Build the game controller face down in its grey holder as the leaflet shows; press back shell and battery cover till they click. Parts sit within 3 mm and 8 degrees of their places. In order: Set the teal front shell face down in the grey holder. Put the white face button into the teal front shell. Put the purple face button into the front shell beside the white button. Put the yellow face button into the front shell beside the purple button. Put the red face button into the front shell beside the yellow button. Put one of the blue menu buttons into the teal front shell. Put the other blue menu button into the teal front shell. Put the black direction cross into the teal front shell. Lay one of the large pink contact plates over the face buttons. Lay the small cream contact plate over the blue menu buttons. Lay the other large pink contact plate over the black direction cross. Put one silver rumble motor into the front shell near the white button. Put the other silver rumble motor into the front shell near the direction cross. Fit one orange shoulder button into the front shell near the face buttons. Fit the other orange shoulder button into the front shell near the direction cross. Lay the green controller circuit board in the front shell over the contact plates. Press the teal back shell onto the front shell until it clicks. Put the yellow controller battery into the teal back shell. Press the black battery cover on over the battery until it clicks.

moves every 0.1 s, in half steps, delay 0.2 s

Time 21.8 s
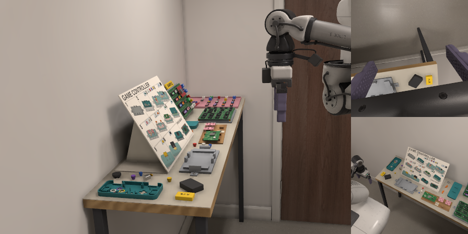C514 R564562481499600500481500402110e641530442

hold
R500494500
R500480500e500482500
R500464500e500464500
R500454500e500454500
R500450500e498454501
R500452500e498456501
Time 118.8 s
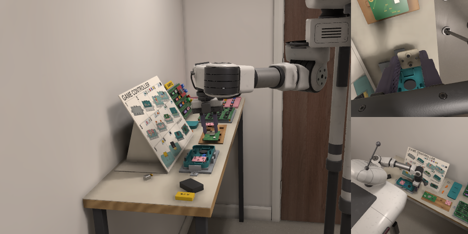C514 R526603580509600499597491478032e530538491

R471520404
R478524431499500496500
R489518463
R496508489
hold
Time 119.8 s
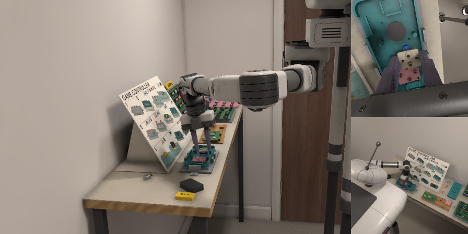C514 R517608552514599497596485477032e548542473

R501514502
R500512500
R500510500
R498508501
R498506501
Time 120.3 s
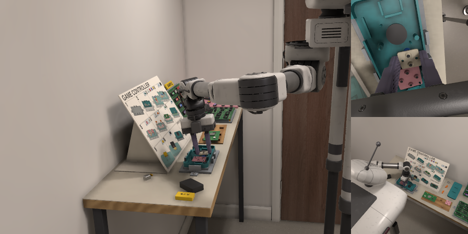C514 R517612552514599497596485477032e548543473

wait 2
R500500500
hold
R500500500501502502503
hold
R500500500500500500500
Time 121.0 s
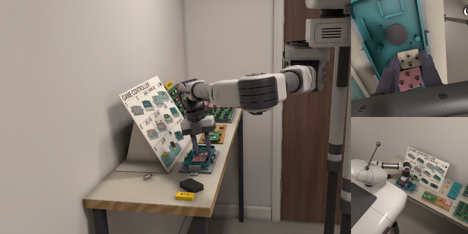C514 R517613552514599497596485477032e548544473

hold
hold
hold
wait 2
R500476500
R501454508500500500523
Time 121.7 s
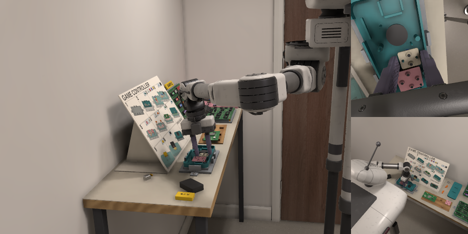C514 R517613552514599497596486477035e548544473

R506450547499500503500
R512458589501498504500
R515470617501498504500
R516480626502498506500
R516488630502498506500
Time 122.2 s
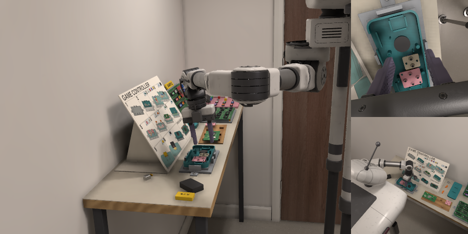C514 R519604562512599497597487477056e542539478

R516492632502498506500e424498611
R516496632502498506500e433498623
R516498632502498506500e443498628
R516500632502498506500e454498628
R516502632502498506500e464502629
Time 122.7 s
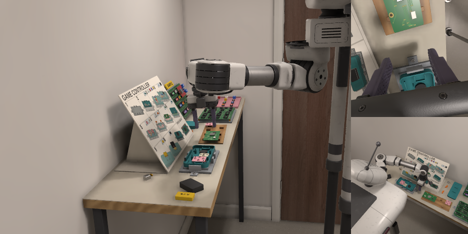C514 R523600596508600498597492479058e521537507

R516504632502500506500
R516508630502500506500
R515512628502498506500
R514514620504498505500
R511520598504498505500
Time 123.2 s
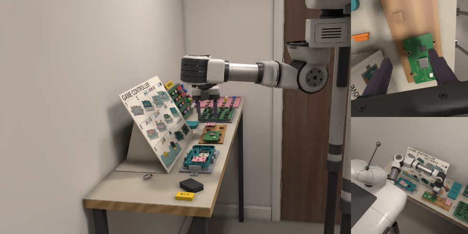C514 R528601631503600499598497480058e513537543

R507522568
R502516535
R500506511501500502500
hold
R499500498
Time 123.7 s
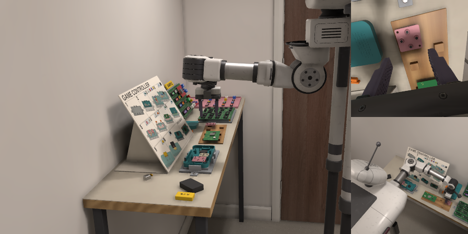C514 R531606654500600500598500481058e515539565

hold
hold
R505512513
R510522524
R512530528
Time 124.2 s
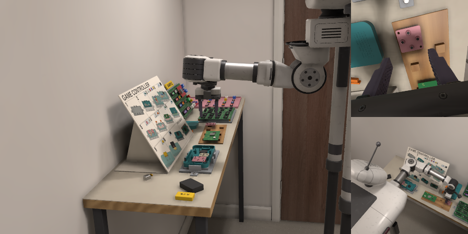C514 R531606654499600500598501481058e515539565

R508530523
R504528511
R501522504
R500516500
R500512500
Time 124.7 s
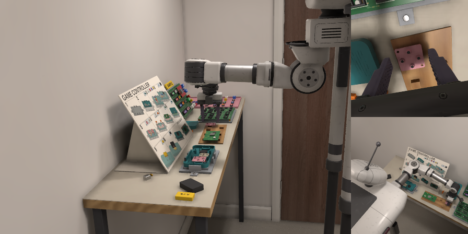C514 R533613659500600500598500481058e516543571

R500510500
R498508501
hold
hold
R502500499500500500484
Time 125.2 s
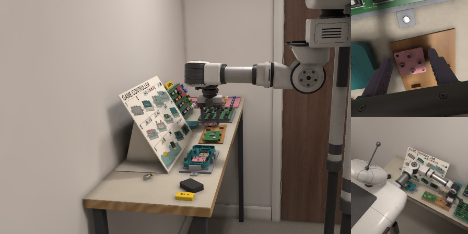C514 R533616659499600500598501481058e516544572

hold
R500500500
hold
hold
hold
hold
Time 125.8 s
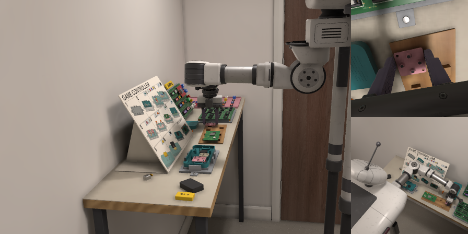C514 R533616659499600500598501481044e516544572

hold
R499480496
R497460486
R492454454
R488458417
R484468393499502498500
R482478381
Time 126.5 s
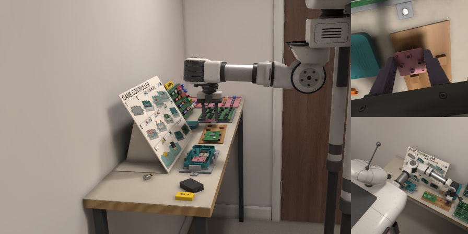C514 R532610655499600500598501481044e515541567

R481486378500502500500e498492372
R481490378500502500500e507496373
R483494377
R482496375497502499500
R482500375
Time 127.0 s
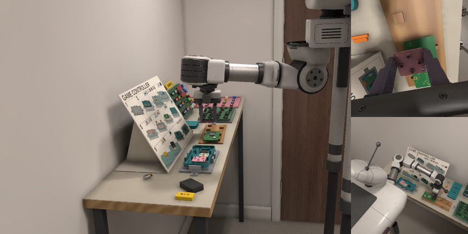C514 R527604625499600501598501480044e513537535

R481502378
R481506378500502500500
R481508378
R482510381499502498500
R484514387497502499500e576512402
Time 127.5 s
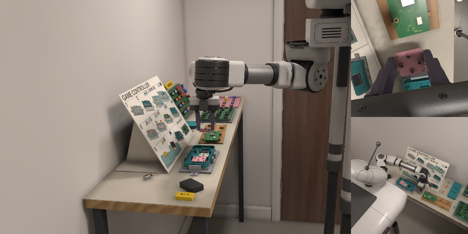C514 R522604592499600501598501478044e524535501

R487520407e565512426
R490522434e548512449
R495516466e524506477
R498508488
R500504500
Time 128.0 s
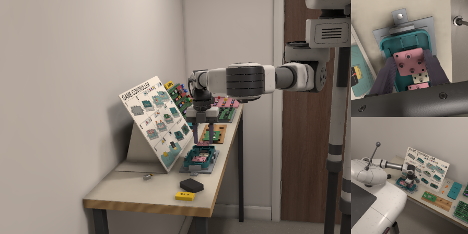C514 R518608565500600501597500477044e542538478

R498500501500500500500
hold
hold
R501506502
R501512502
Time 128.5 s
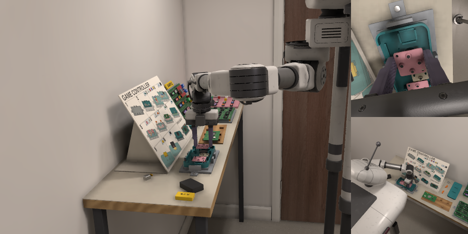C514 R518609564500600500597500477044e543538477

R501514502
R500512500
R500510500
R500508500
R500508500
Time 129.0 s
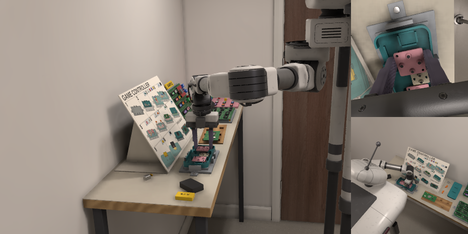C514 R518612564500600500597500477044e542539478

R500506500
hold
hold
R500500500500502500503
hold
hold
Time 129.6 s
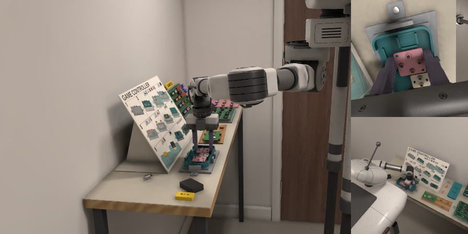C514 R518613564500600500597500477044e542540478

hold
hold
hold
R502478499
R504456492500500500483
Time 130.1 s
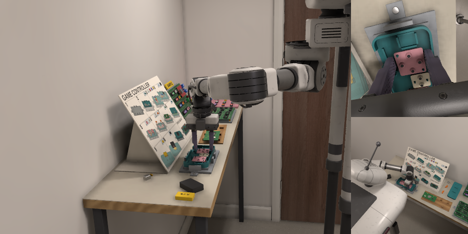C514 R518613564500600500597500476047e542540478

R517448462
R531454426
R543468398
R547482386
R548492384503508497500
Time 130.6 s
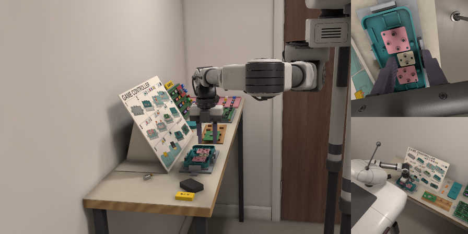C514 R522603553499600501597501476034e552535471

R540498384506518498500
R509504391511532496500e625532471
R468508403514542493500e571540484
R423510431512542492500
R391510462510538492500
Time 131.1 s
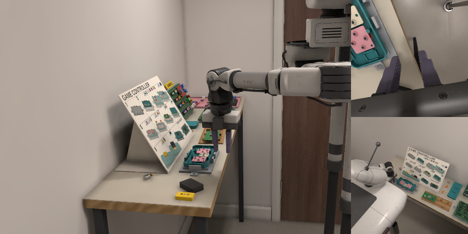C514 R530601523502600507592501460030e590537456

R376508486509530495500
R372508498505524496500
R370508505503520497500
R369508512503516497500
R372508515504514499500
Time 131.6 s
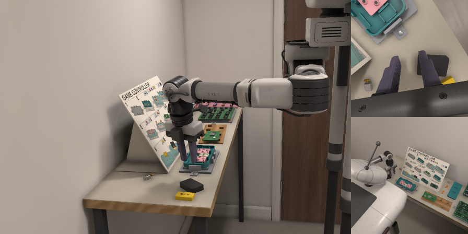C514 R501604515511598513576500435030e574543459

R379508517502512499500
R400510516500508500500
R425510516500506500500
R459506510
R485502505
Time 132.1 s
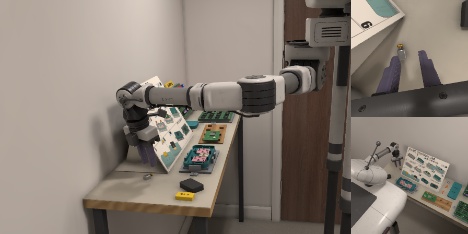C514 R471606518516598515569500428030e547546474

hold
hold
hold
R505516509500502500500
R510532516498504501500
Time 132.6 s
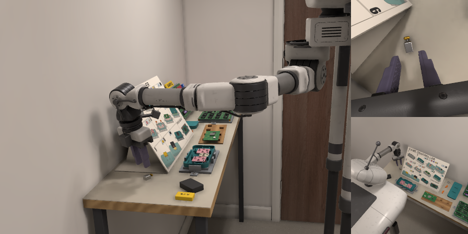C514 R468607519515598515568500427030e543546477

R509538514498504501500
R504532505
R500524500
R500518500
R500514500
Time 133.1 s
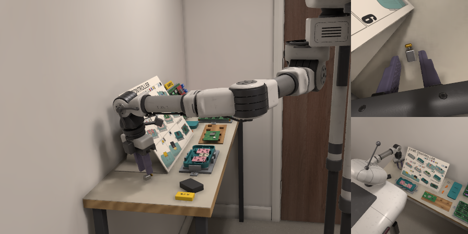C514 R469614521515598513567500425030e543549477

R500512500
hold
hold
R500500500500500500481
hold
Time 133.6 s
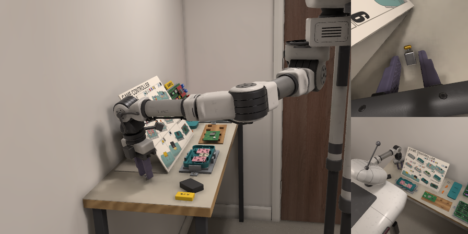C514 R469617521515598514567500425030e543551477

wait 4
R500500500500500500495
hold
hold
R499478496
R499460490500498500500
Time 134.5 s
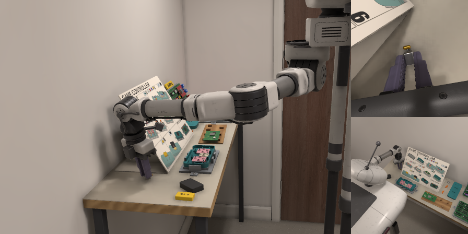C514 R469617521516598514567500425015e543551477

R505456479500486500500
R514464474502470499500
R525470481502454499500
R535476492500442500500
R542484505500436500500
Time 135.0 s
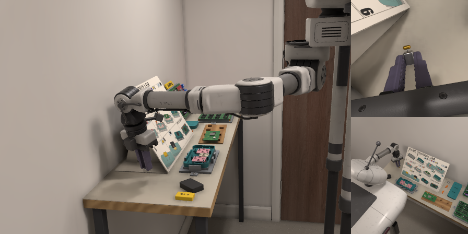C514 R471608517513598516577500436015e546547474

R542488511500436500500
R543492515500434500500
R544492517502434499500
R545494520502434499500e549496477
R545496520502434499500
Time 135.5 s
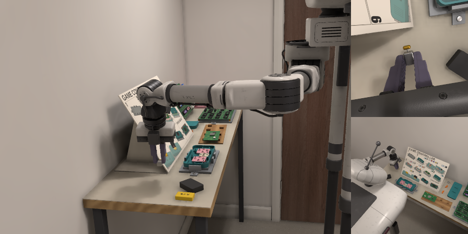C514 R482605519501598520600501490015e560544465

R546500522499434498500
R546500522499434498500
R545502525500434500500
R546502524502434499500
R546504524502434499500
